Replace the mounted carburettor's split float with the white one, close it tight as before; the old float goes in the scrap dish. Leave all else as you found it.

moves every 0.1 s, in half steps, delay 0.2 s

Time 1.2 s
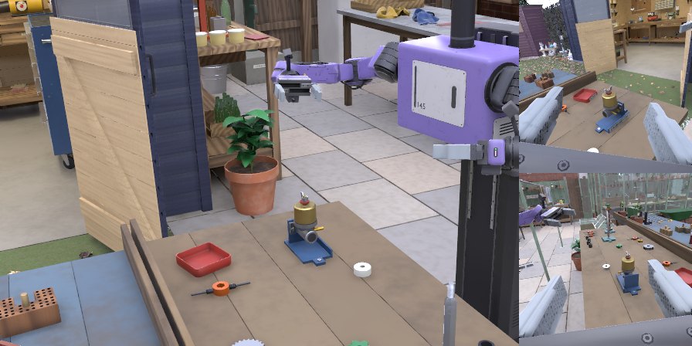C521 R518620702517507402402489482094e571629811 L583621581408507539539531587094e708630597

hold
B500500495
B500500482
B500500464
R500500503 L497500502 B500500449
B500500438
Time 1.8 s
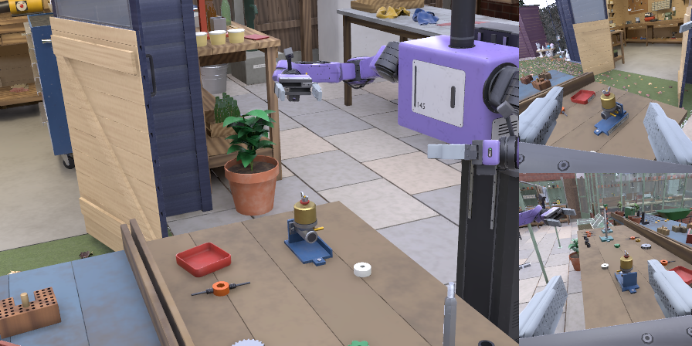C521 R519620708512507401401489487094e577629814 L577621584410507544543531585094e702630593

R501500504 B500500433
B500500434
B500500440
B500500451
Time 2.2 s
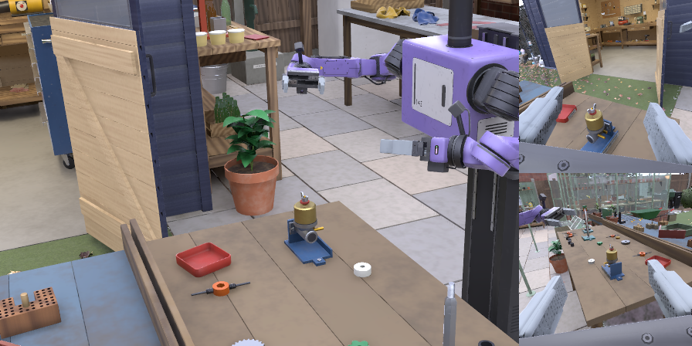C521 R523620730493507400401489507094e601630823 L556621597420507560559531575094e681630582

R499500498 B500500465
B500500483
hold
R499500496 L502500496
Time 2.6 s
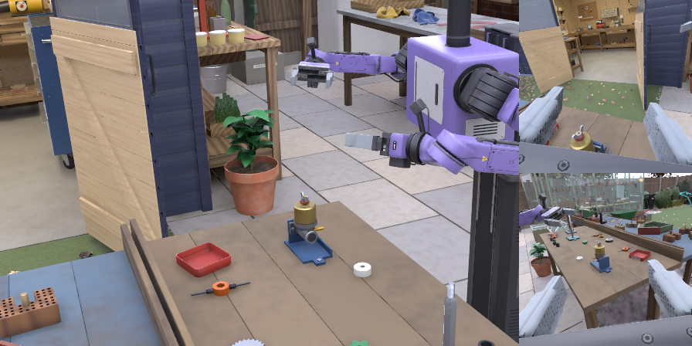C521 R527620743482507402402489518094e615630826 L545621607427507568567531568094e667630578

hold
hold
hold
hold
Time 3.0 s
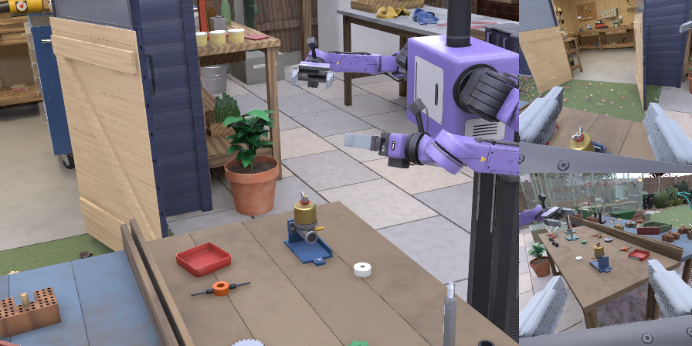C521 R527620742482507402402489517094e614629826 L545621606427507568566531568094e668630578

L498498501
L493488500504498502500
L484474502509496506500
L471456501514494509500e482496486
L458438501521490512500e472488478
L447424499527486513500e466484473
